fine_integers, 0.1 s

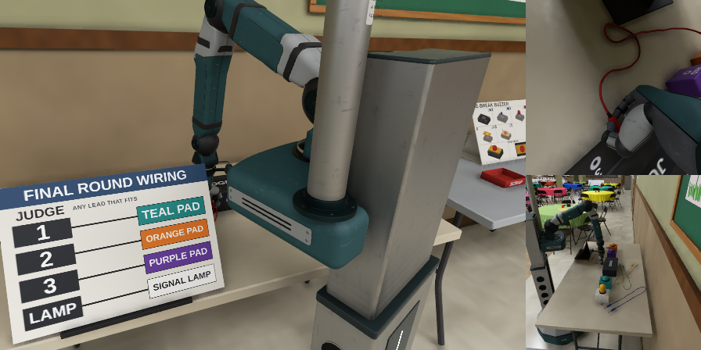R 471 -31 32, -1 -60 -80, 17 79 -59, 1, tips 19 36 106, 18 58 107, 6 45 62. Base. Camera -287 526 583, 64 -65 -41, -70 -71 4
47117,-3128,3230,2536,29339,-9723,64,1931,3594,10566,1847,5807,10672,645,4509,6243,0,0,0

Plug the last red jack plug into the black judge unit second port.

48151,-3422,3223,2605,29317,-9687,0,2021,5343,9518,2246,4103,9494,648,4429,6181,13,0,-5
